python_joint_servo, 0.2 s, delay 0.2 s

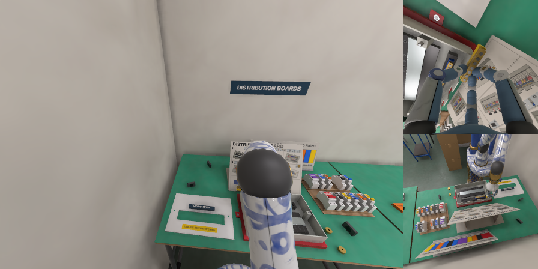R joints -28 25 -42 110 29 43 -28, 526 -47 108, 19 1 -98, 98 -3 19, 8, tips 0 -16 146, 7 7 143, -7 7 144. Torso joints 522. Base. Camera 30 158 720, 86 6 -51, 7 -100 0
arm.servo_j([-0.483, 0.444, -0.739, 1.919, 0.502, 0.754, -0.495])
arm.gripper.move(0.008)
arm.move_thumb(0.000, -0.016, 0.146)
arm.move_index(0.007, 0.007, 0.143)
arm.move_middle(-0.007, 0.007, 0.144)
torso.move(0.522)
base.move(0.000, 0.000, 0.000)

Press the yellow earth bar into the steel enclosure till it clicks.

arm.servo_j([-0.246, 0.533, -0.761, 1.764, 0.489, 0.959, -0.686])
arm.gripper.move(0.000)
arm.move_thumb(0.000, 0.001, 0.137)
arm.move_index(-0.001, -0.006, 0.136)
arm.move_middle(0.001, -0.007, 0.136)
